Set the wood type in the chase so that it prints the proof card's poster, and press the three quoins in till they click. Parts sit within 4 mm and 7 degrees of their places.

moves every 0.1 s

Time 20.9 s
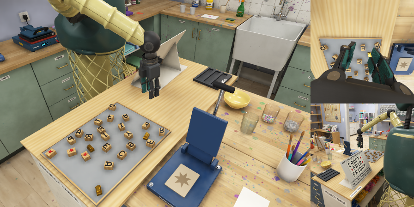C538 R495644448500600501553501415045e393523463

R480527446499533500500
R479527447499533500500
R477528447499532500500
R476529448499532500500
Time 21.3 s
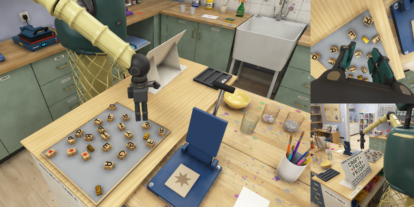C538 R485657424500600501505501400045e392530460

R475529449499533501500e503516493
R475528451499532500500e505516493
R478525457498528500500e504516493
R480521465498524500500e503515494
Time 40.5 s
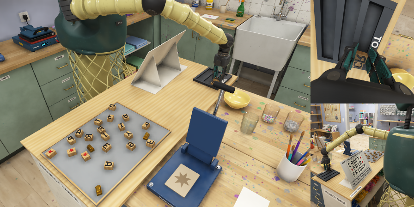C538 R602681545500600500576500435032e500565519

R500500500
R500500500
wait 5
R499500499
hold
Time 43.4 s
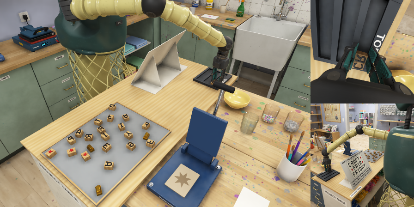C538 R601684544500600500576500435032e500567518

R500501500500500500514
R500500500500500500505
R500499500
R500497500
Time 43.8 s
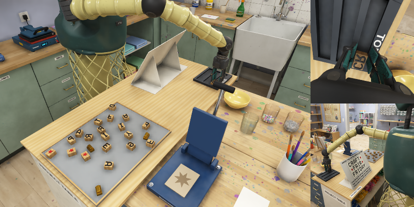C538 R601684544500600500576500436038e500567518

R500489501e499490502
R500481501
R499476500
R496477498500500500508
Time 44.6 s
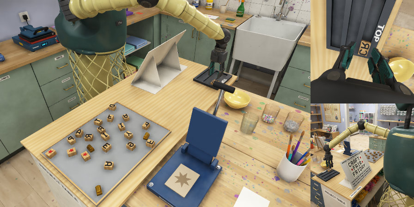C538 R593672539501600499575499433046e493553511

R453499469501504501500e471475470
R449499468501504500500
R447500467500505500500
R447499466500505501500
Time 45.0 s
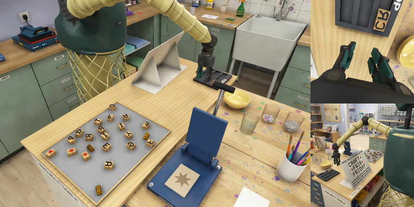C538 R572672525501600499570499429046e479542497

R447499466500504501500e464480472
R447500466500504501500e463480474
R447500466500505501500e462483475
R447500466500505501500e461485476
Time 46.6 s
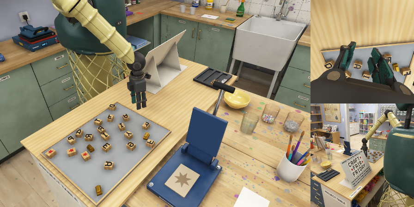C538 R481673468501600500549500413046e399524463

R471509483499501501500
R479507488499501501500
R486505492
R492504495
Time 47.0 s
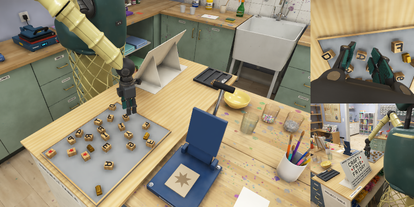C538 R468677461500600500547500412046e391527461

R496503498
hold
R500500500
hold
hold
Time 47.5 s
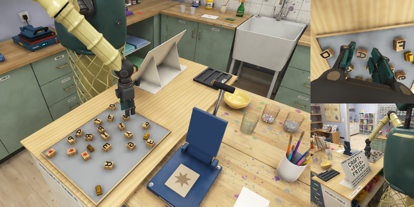C538 R467677460500600499547500412046e390527461

hold
R500505499500499500500
R499511498501498500500
R499514498
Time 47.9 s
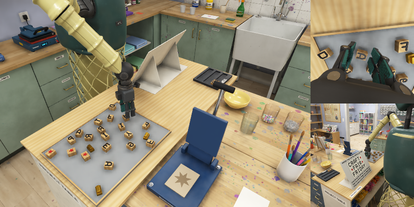C538 R467681460500600500549501413046e391529460

R500513499500499500500
R500509500
R500505501499500500478
R500502501
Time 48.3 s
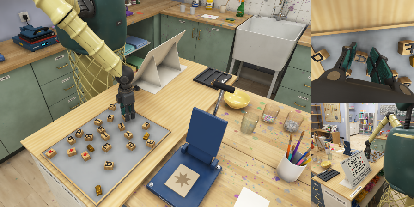C538 R467685459499600500549500413033e393531459

hold
hold
R500498500
R500489501
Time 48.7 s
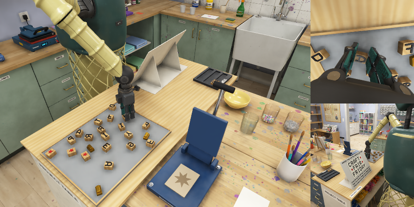C538 R467684459500600500549500413032e393531459

R500479501
R501474501e487486506
R503475503e490487506
R510480507500499500500e498490505
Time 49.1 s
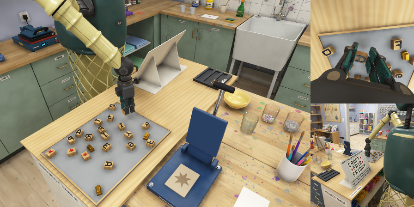C538 R468673460500600500549500413032e388526462

R519485511500498500500e511492505
R531492519501498500500e529494505
R543497526500497500500
R551499532500496500500
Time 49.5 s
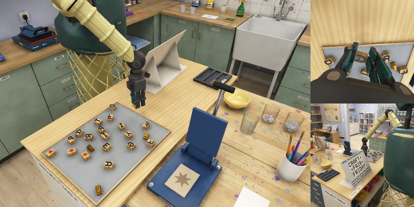C538 R483670469499600500553500415032e400523464

R555499535500496500500
R556499535500496499500
R556500536500496499500e553504515
R557500536500496499500e552505517
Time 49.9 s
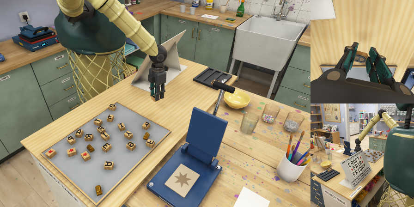C538 R508671484499600500558500419032e425524469

R557500535500495499500e550507518
R557499535501495499500e548509519
R556499535501496499500
R556500535500496499500
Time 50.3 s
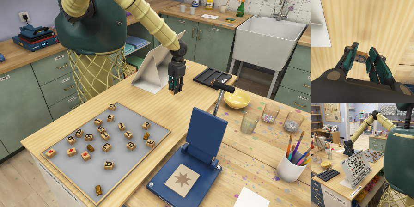C538 R533670500499600500563501423032e447528478

R557500535500496499500
R557499535500496499500
R557499535500496499500e543515528
R557500535500496499500
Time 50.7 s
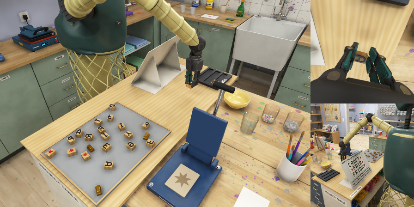C538 R558670515499600501568501427032e466536488

R557500536499496499500
R556500535499495499500
R556499534500495499500e537523533
R555501536500496499500
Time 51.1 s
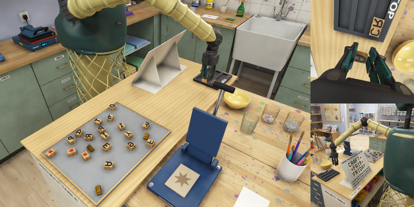C538 R583670531499600501573501432032e484546502

R553503537499497498500
R546507534499498498500
R537510528500498499500
R527510521e519521526
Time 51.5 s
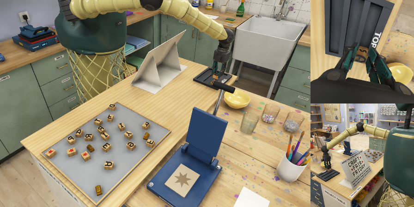C538 R602674545499600501575501434032e498559517

R519509515
R512508510
R507508506
R503509502
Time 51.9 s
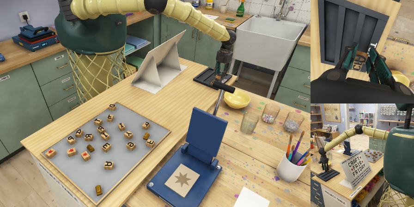C538 R606677549500600500575501434032e502565523

R501510500
R501506500
R500503500
hold
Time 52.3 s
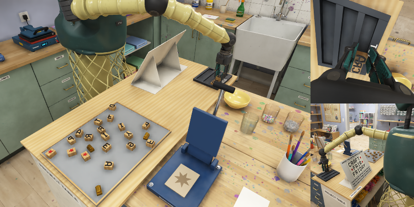C538 R607680550500600500575500434032e503567524

hold
hold
R499501501496499495500
R499503501493498491500
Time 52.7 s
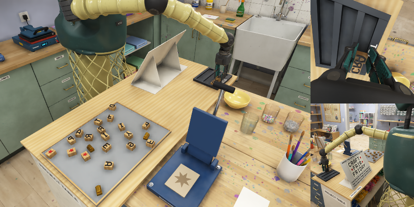C538 R607681549503600498576497435032e503565524

R498503502494499493500
R498504502496500496500
R498503502
R497502502500500500500
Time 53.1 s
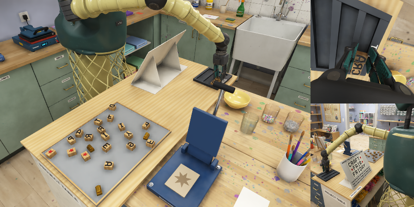C538 R606683550510599491576487436032e503561526

R499502501503500504500
R501503499506500507500
R501504498506500507500
R500504497505500505500
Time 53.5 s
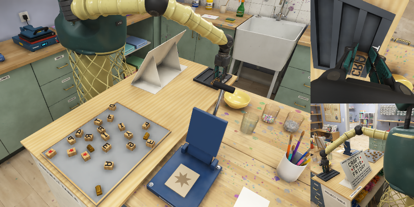C538 R606684550502600499576498435032e503567524

R499501497
R498501496
R498501497
R499502499
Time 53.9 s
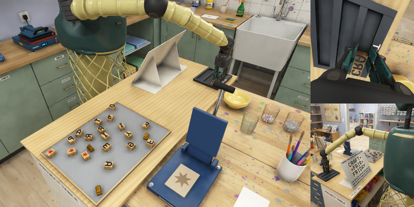C538 R605685549501600500576500435032e503569522

R500502500
hold
R500502500500500500500
hold
R500502500500500500515
R500502500500500500505
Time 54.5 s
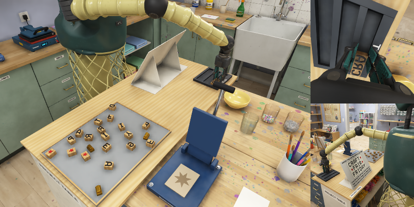C538 R605685549500600500576500435032e503570523

R500501500
R500500500
R500498500
R500490500
R499481500e498483501
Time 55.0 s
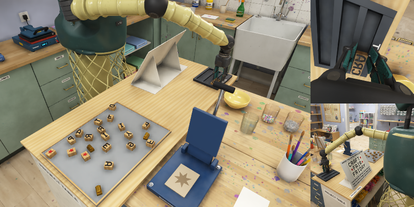C538 R606683549500600500576500435038e502568522

R498476499e496480499
R497476498500501500508
R490482493500502500500
R481488487500504500500
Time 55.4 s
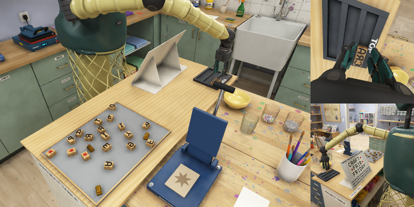C538 R603673547500600500575500434046e500560520

R469494479500506500500
R458497471500509500500
R449499466500510501500e470471467
R444499464501511501500e467469468
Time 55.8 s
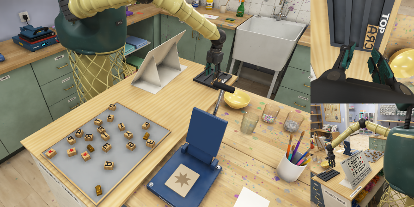C538 R586672535501600499567499425046e489548508

R442500464501512501500e464469469
R441499463500512501500
R442500462500511501500
R442500462500511501500e462477474
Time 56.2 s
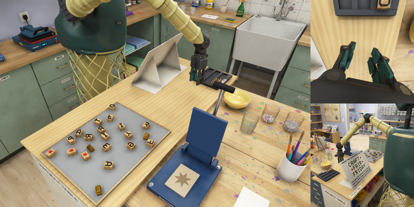C538 R560672520501600500552499415046e472535494

R442500463500512501500e462477477
R442499463500512501500e461479478
R442500463500511501500e460482479
R442500463500511501500e459484480
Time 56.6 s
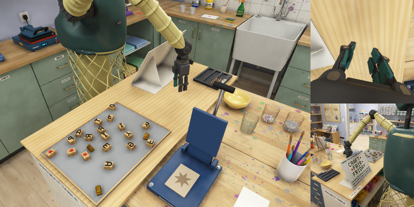C538 R534672503501600500537499407045e455525485

R443500463500512501500e459485482
R443499463500512501500e457486483
R442499463500511501500e456488484
R443500463500511501500e455489485
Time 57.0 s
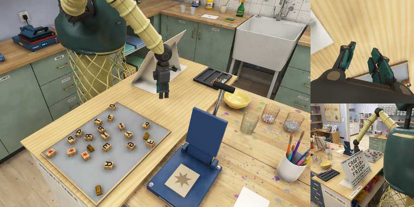C538 R509672487501600500520500402046e435519477

R443500463500511501500e455491486
R443500463500511501500
R443499463499512501500
R443500464499512501500
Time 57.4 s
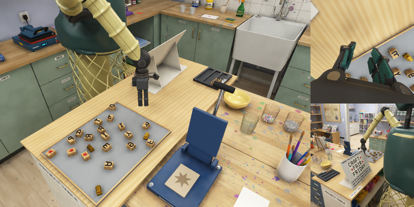C538 R483672471501600500502500400046e413516471

R443501468500510501500e454496493
R445503472500508501500
R452505479499507501500
R460508485499505501500
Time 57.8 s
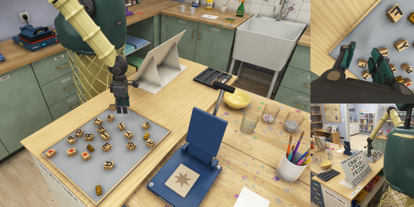C538 R459673459501600501489501401046e393515468

R471509491499503501500
R480508494499502501500
R487505497
R492503500
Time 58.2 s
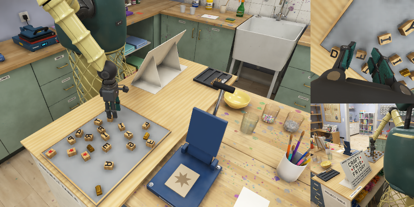C538 R449677456500600500485500401046e388516468

R496502501
R498501501
hold
hold
